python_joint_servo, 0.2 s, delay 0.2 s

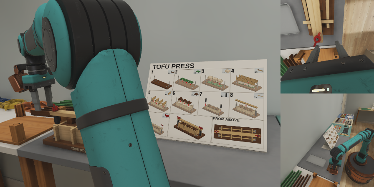R joints -63 16 76 0 88 -39, 402 680 997, 0 0 -100, -98 -22 0, 52. Base. Camera -80 -19 1185, 85 48 -22, 48 -87 -7
arm.servo_j([-1.106, 0.279, 1.327, 0.000, 1.532, -0.683])
arm.gripper.move(0.052)
base.move(0.000, 0.000, 0.000)

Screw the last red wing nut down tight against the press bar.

arm.servo_j([-1.050, 0.235, 1.388, 0.002, 1.518, -0.797])
arm.gripper.move(0.053)
